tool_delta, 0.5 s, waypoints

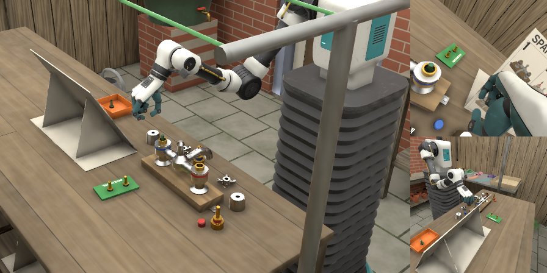R -168 822 1490, 0 100 0, -80 0 -60, 11, tips 18 29 106, 18 65 107, 6 44 74, -10 40 66, -22 39 60. Base. Camera 949, 1 51 86, 100 -2 0

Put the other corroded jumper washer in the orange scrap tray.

R615517475500500485500t500501500i500500500m500500500l500500499 B500500500
